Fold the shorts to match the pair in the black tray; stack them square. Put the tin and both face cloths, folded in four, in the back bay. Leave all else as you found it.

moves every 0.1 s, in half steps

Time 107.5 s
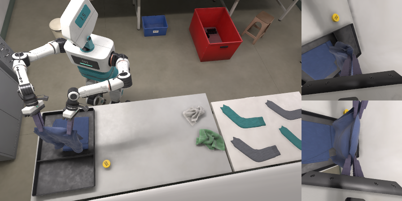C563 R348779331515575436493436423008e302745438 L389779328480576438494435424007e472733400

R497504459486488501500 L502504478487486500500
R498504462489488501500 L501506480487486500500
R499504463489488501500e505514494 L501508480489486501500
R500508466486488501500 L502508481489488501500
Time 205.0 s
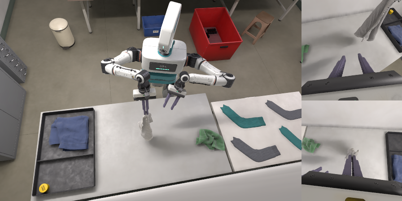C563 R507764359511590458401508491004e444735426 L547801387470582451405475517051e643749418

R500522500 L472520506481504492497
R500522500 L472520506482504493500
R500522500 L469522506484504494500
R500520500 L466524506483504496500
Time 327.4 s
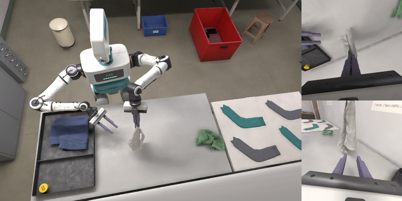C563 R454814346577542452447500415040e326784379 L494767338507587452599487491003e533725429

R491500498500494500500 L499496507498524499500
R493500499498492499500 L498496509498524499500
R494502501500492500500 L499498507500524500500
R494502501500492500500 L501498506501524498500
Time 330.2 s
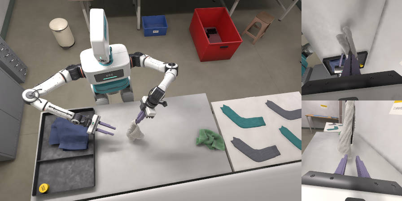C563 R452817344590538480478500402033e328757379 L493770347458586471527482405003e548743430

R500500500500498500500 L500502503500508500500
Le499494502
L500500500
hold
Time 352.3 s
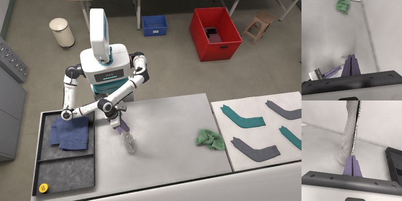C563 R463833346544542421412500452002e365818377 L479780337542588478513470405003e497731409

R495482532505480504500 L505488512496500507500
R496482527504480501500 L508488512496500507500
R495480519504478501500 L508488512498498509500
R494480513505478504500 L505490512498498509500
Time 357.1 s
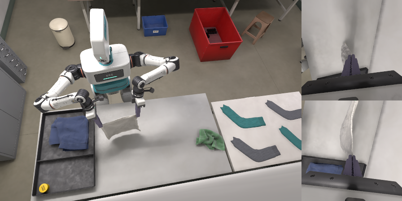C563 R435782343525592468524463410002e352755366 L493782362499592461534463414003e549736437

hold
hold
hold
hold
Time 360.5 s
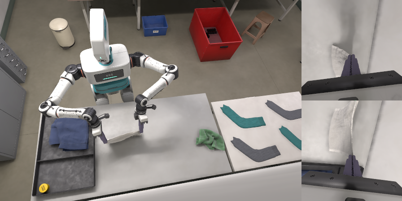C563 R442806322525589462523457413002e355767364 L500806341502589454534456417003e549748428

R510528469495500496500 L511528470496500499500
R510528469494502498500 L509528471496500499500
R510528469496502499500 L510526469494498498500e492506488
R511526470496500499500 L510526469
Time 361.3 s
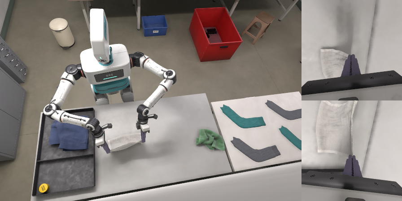C563 R446818308527586457521451415002e359774362 L505818327505586448534450420003e546754423

R510524466494500498500e510504498 L512524466494500498500
R511522465494502498500 L511522465494500498500
R512520466494502498500 L511520465
R512520466494500498500 L511518465496498499500
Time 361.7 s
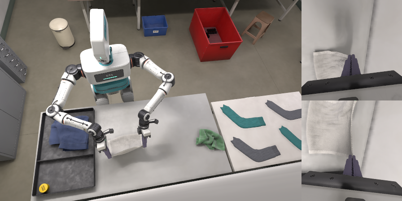C563 R449823300527584454520448417002e362776362 L507823320505584446533448422003e544758419

R511520465 L512520466494498498500
R511520465496500499500 L511520465494500498500
R514518465494500498500 L514518465494500498500
R511516465494502498500 L511518465
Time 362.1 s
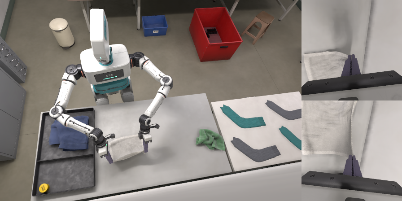C563 R451828292528583451519445419002e366778361 L510828312507582443533445424003e541761416

R511514468 L512514466496498499500
R511512470496500499500 L510512469496500499500
R510510475496500499500 L509510474496500499500
R505508478496500499500 L507508479496500499500
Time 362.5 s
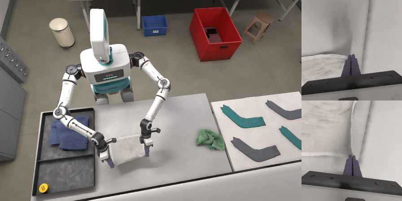C563 R454831286529581449518443420002e371780361 L512831305507581442533443425003e537765413

R504506483 L504506485
R505504488 L505502488
hold
hold
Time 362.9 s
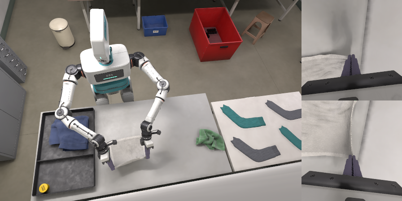C563 R454832283529581448518442420002e373781361 L513832303508580441533442426003e536766411

hold
R498500499 L500500500
hold
hold
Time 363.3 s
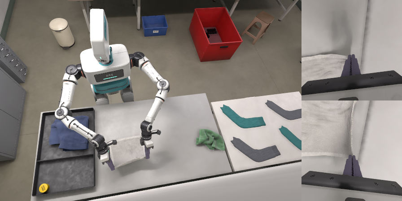C563 R454832283529581448518442420002e373781361 L513832303508580441533442426003e536766411

R502502494498500499500 L501502493497498500500
R504502485496500499500 L504502485496498499500
R505502478496500499500 L507504479
R506504474496500499500 L506504477497498497500
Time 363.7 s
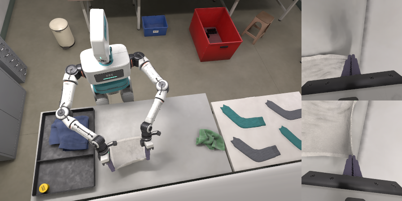C563 R455832280529579447518441421002e375781361 L514832300508579440533441427003e534767410

R507504472494500498500 L505504475494498498500
R509502474494500498500 L506502477494498498500
R506502474494500498500 L508502475494498498500
R508502475494500498500 L505502475494498498500
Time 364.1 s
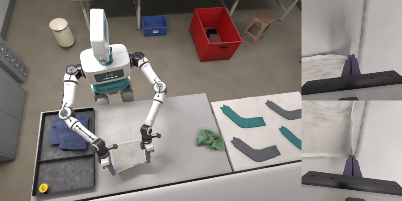C563 R456833275530577444517438424002e379782361 L515833295511577437533438429003e531769408

R505502478 L505504478496498499500
R504502483497500497500 L503502484496498499500
R503500490 L504500493
hold
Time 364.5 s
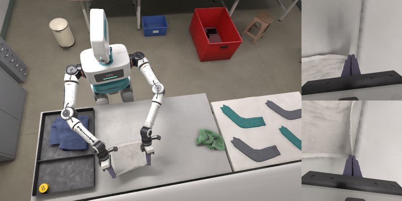C563 R457833271531576443516436425002e382783361 L516833291512575435534436431003e528770406

R500500500
hold
hold
R499498504 L499498502
R497496510 L498498506502502501500
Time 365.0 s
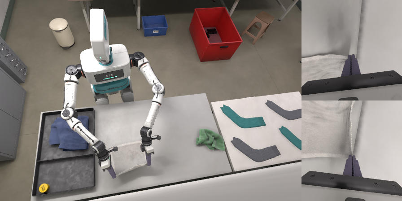C563 R457833271531576443516436425002e381783361 L516833291512575435534436431003e528770406

R494496516500502500500 L497498510
R493496521502502501500 L496496515
R492496525e476488498 L495496519502502501500
R491494529502502501500e472490500 L495498522502504501500
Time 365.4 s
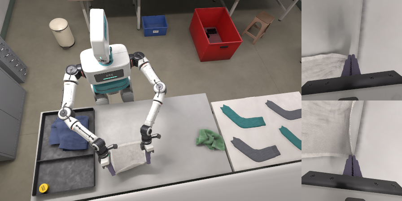C563 R456832275530576443516437424002e377782361 L515833295510576436533437430003e531769408

R492494535 L494498523502504501500
R491496536503502500500 L492500525503504500500
R488498537503504500500 L493500528503504500500
R489500538 L493500528503504503500
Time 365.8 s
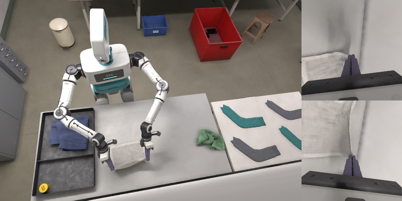C563 R454831283529577443514438423002e370781361 L513833300508577437531438428003e536767411

R491500536502502501500 L494500526
R492500535502502501500 L492500525500502500500
R492502535500504500500 L493502528498504499500e519488515
R489504535497504500500 L494504529
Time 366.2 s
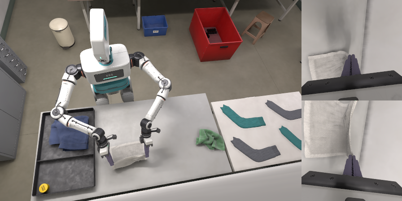C563 R452832291527577443513438422002e365782362 L512833306506577437530438427003e540765415

R491508536497504500500 L494506526498502499500
R491510536498504499500 L494510526498504499500
R492512535498504499500 L493512528497504500500
R490512534496504499500 L494512529496502499500
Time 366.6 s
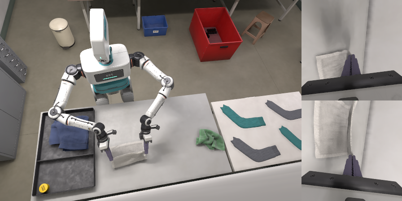C563 R450833300526576441510437423002e361783363 L510835312505576436528437427003e544765418

R493514533 L493512528496502499500
R492516532497502500500e486506504 L494514526497504500500
R493516531496504499500e486506504 L494516526496502499500
R494516529e489508504 L494516526
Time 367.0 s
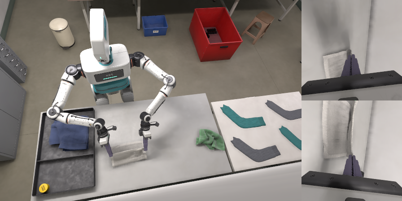C563 R448837307525574438508434425002e357785364 L509838318504574433527435429003e548767422

R494520529496502499500 L494518523496502499500
R493522528494502498500 L495522525494502498500
R493526528494502498500 L495524525494500498500
R494526526496502499500 L494522523494500498500
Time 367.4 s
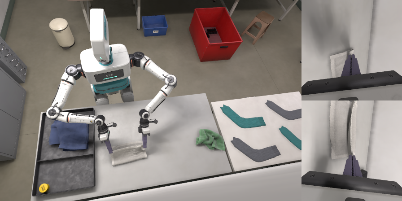C563 R446842313525571435506431427002e355789365 L508842324505572431525432431003e551770425

R494526526496502499500 L494524523
R494526523496502499500 L495526522496500499500
R493528521496502499500 L496526520496500499500
R495526519 L497524516496500499500e503516505
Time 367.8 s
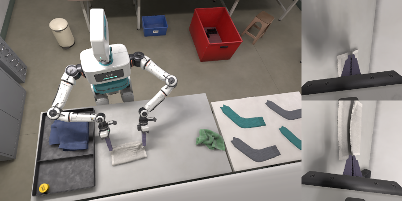C563 R445848318525569432505429430002e354793367 L506848329505570428525430434003e553775427

R497522516497500500500 L497522513e503514505
R497520513497500500500 L498518512497500500500e502514504
R498516509 L498514509e502510504
R498510506497500500500 L498510506498500499500e498506499
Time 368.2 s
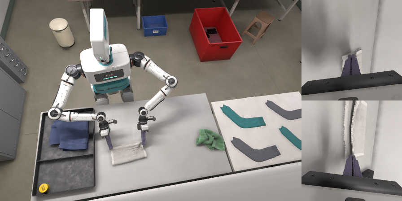C563 R444852321525568431505428431002e354796368 L506852331505568427525428435003e553777428

L500506503
hold
hold
R500500500
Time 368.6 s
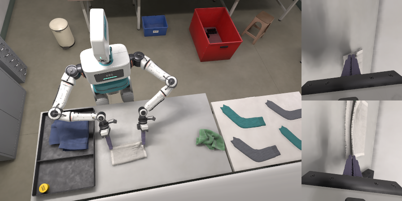C563 R444853322524568431505428431002e353796368 L506853332506568427525428435003e553777428

hold
R500500500500500500510 L500500500500500500510
R499500502500500500505 L502500504500500500505
R499498504498500499507 L503498505498500499507
L502498504
R499498502500500500504 L500498503500500500511
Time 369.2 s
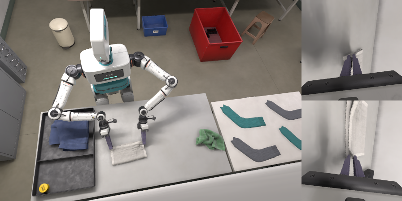C563 R444852322525567430505427432006e353796368 L506852333506568427524428435006e554777429

R500498500 L500498503
R500496500500500500511 L500496503
hold
R499498502 L500498500500500500504
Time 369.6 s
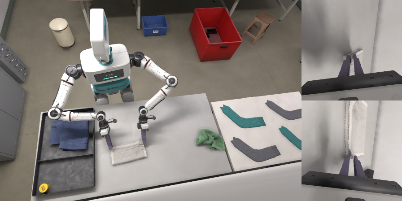C563 R444852323525567430505427431016e353796368 L506852333506568427525428435014e554777429

hold
L499498502
R500500503 L499498504
R499500507500500500503 L501500508
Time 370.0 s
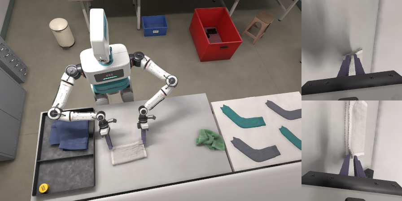C563 R444852323525567430505427431016e353796368 L506851334506568427525428435018e554777429

R497498513 L500498516
R493496518 L499496523
R493496521 L499496523
R493496521 L498496524
